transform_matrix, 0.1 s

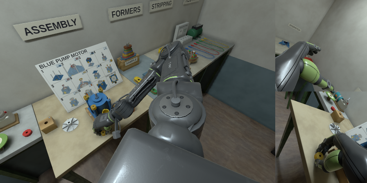R 334 -255 837, 7 3 -100, 91 41 8, 16, tips 15 32 124, 24 64 125, 6 64 125, -10 40 58, -21 40 53. L 433 335 1411, 95 -26 -16, -30 -91 -29, 96, tips 15 12 123, 21 -106 124, 4 -106 125, -13 -107 122, -28 -104 102. Base. Head -65 45. Camera 55 -73 1424, 30 -64 -71, -91 -43 0
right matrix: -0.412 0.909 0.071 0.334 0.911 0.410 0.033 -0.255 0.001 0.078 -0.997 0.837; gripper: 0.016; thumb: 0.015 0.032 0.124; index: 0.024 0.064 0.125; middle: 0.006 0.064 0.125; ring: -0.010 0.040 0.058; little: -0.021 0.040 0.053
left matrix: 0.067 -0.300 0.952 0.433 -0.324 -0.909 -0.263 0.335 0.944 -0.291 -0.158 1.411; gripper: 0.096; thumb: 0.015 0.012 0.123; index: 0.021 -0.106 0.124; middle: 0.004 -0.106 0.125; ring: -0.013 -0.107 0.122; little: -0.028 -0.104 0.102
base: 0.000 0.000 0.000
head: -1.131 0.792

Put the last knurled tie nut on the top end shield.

right matrix: -0.412 0.909 0.072 0.333 0.911 0.410 0.033 -0.255 0.000 0.079 -0.997 0.837; gripper: 0.002; thumb: 0.017 0.053 0.117; index: 0.023 0.054 0.122; middle: 0.006 0.055 0.121; ring: -0.011 0.042 0.056; little: -0.021 0.041 0.051
left matrix: 0.066 -0.300 0.952 0.432 -0.324 -0.909 -0.263 0.335 0.944 -0.291 -0.157 1.411
